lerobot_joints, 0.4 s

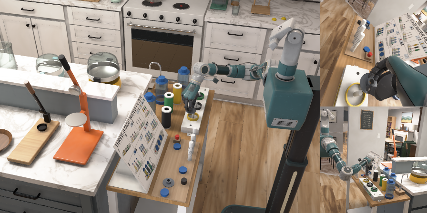R joints 14 56 -14 114 81 -74 -35, 446 -212 986, 1 1 -100, 45 89 2, 16, tips 15 28 124, 23 60 125, 6 59 125, -10 43 56, -22 42 51. Torso joints 790. Base. Camera 415 1377 2185, 10 -79 -60, -99 -14 2
{"j1.pos": 14.2, "j2.pos": 55.9, "j3.pos": -13.8, "j4.pos": 114.0, "j5.pos": 81.3, "j6.pos": -73.8, "j7.pos": -35.2, "grip.pos": 17, "thumb_x.pos": 15.2, "thumb_y.pos": 28.4, "thumb_z.pos": 124.4, "index_x.pos": 23.4, "index_y.pos": 60.3, "index_z.pos": 125.4, "middle_x.pos": 6.3, "middle_y.pos": 59.0, "middle_z.pos": 125.2, "ring_x.pos": -9.7, "ring_y.pos": 43.1, "ring_z.pos": 55.7, "little_x.pos": -21.9, "little_y.pos": 41.8, "little_z.pos": 51.1, "t1.pos": 789.8, "forward.pos": 0.0, "left.pos": 0.0, "turn_left.pos": 0.0}

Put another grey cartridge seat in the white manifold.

{"j1.pos": -0.7, "j2.pos": 65.5, "j3.pos": 2.3, "j4.pos": 108.0, "j5.pos": 94.4, "j6.pos": -73.1, "j7.pos": -49.3, "grip.pos": 1, "thumb_x.pos": 16.2, "thumb_y.pos": 46.2, "thumb_z.pos": 119.4, "index_x.pos": 22.2, "index_y.pos": 52.2, "index_z.pos": 122.8, "middle_x.pos": 5.9, "middle_y.pos": 51.9, "middle_z.pos": 122.1, "ring_x.pos": -9.8, "ring_y.pos": 43.3, "ring_z.pos": 55.6, "little_x.pos": -21.3, "little_y.pos": 41.0, "little_z.pos": 51.8, "t1.pos": 788.3, "forward.pos": 0.1, "left.pos": 0.0, "turn_left.pos": 0.0}
